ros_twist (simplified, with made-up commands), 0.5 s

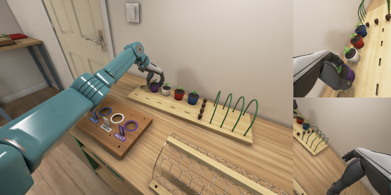R 502 -308 239, 0 0 -100, 100 0 0, 96, tips 15 -12 123, 21 106 124, 4 106 125. L 746 269 56, 0 0 -100, -79 61 0, 45, tips 15 -15 124, 24 -74 126, 6 -75 126. Base. Head 27 37. Camera 206 40 419, 70 37 -61, 46 -89 0

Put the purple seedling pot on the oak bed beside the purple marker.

right_twist: {linear: {x: 0.000, y: 0.000, z: 0.000}, angular: {x: 0.00, y: 0.00, z: 0.00}}
right_gripper: {position: 0.096}
right_thumb: {thumb_x: 0.000, thumb_y: 0.000, thumb_z: 0.000}
right_index: {index_x: 0.000, index_y: 0.000, index_z: 0.000}
right_middle: {middle_x: 0.000, middle_y: 0.000, middle_z: 0.000}
left_twist: {linear: {x: -0.002, y: 0.000, z: 0.036}, angular: {x: 0.00, y: 0.00, z: 0.00}}
left_gripper: {position: 0.028}
left_thumb: {thumb_x: 0.002, thumb_y: -0.021, thumb_z: -0.004}
left_index: {index_x: -0.001, index_y: 0.006, index_z: -0.003}
left_middle: {middle_x: 0.000, middle_y: 0.011, middle_z: -0.003}
cmd_vel: {linear: {x: 0.000, y: 0.000}, angular: {z: 0.000}}
head: {pan: 0.00, tilt: 0.00}
